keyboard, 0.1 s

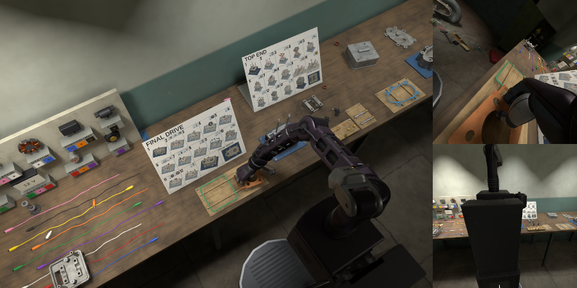R 61 1378 548, -1 100 0, -87 -1 -49, 6, tips 12 30 104, 18 48 105, 3 49 104, -11 47 102, -23 46 92. Base. Camera 1407, -5 88 48, 100 5 0

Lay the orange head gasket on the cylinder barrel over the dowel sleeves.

> d7 r17 w9 i1 x4 index -1 -1 0
